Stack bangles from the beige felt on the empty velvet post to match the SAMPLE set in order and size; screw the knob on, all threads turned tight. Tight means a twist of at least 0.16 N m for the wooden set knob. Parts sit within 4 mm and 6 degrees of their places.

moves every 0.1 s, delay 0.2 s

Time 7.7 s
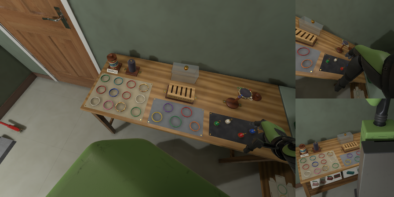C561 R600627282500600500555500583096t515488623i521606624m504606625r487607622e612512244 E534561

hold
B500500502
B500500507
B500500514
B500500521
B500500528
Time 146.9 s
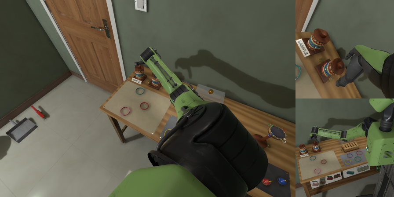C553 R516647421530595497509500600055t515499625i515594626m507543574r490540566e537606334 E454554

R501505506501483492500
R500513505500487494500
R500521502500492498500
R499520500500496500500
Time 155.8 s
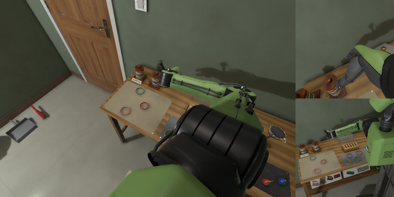C553 R532637407471568567592500540057t515497624i515596625m506543574r490540566e580593321 E454554

done
